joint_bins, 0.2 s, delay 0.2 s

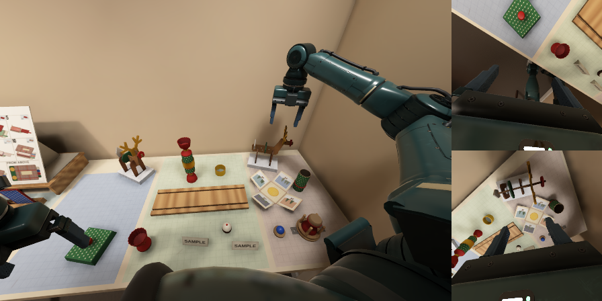R joints 96 64 -80 80 91 -106 -124, 484 -434 291, -1 0 -100, -64 -77 0, 75. L joints 85 67 -78 130 -87 97 -116, 340 247 218, 0 0 -100, 0 -100 0, 110. Torso joints 422. Base. Head -24 39. Camera 108 -34 561, 71 -31 -63, -40 -92 0

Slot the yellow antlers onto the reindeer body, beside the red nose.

done
